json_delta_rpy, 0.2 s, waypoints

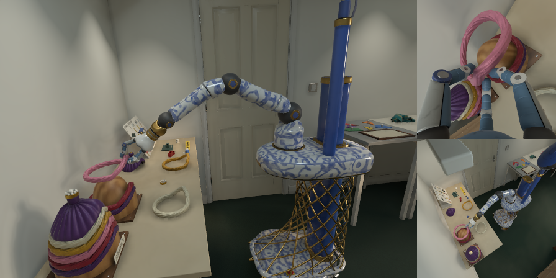R 842 68 250, 76 1 -65, -65 -1 -76, 23, tips 0 -32 148, 12 7 146, -12 7 147. Base. Camera 544 1010 610, -7 -95 -30, -99 10 -7

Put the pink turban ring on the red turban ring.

{"arm": {"position": {"x": -1.3, "y": 10.3, "z": -43.3}, "rotation": {"roll": 0.3, "pitch": 0.1, "yaw": 1.1}, "grip": 0.06, "thumb": {"thumb_x": 0.0, "thumb_y": 3.8, "thumb_z": -0.7}, "index": {"index_x": 0.8, "index_y": -1.2, "index_z": 0.1}, "middle": {"middle_x": 0.3, "middle_y": -4.0, "middle_z": -1.0}}, "base": {"forward": -0.5, "left": -0.3, "turn_left": -0.1}}
